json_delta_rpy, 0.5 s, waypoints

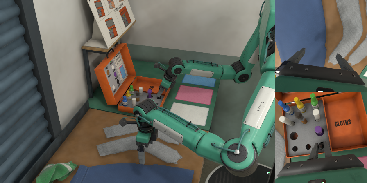R 600 -75 62, 42 0 -91, 0 -100 1, 19. L 522 419 115, 0 0 -100, 0 -100 0, 110. Base. Camera 251 1264 999, 28 -78 -55, -95 -32 -3

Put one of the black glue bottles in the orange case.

{"right": {"position": {"x": -0.3, "y": 0.5, "z": -12.1}, "rotation": {"roll": -0.2, "pitch": -0.3, "yaw": 0.0}, "grip": 0.14}, "left": {"position": {"x": 0.1, "y": 0.1, "z": -0.2}, "rotation": {"roll": 0.1, "pitch": -0.1, "yaw": 0.0}}, "base": {"forward": -0.1, "left": 0.2, "turn_left": 0.0}}
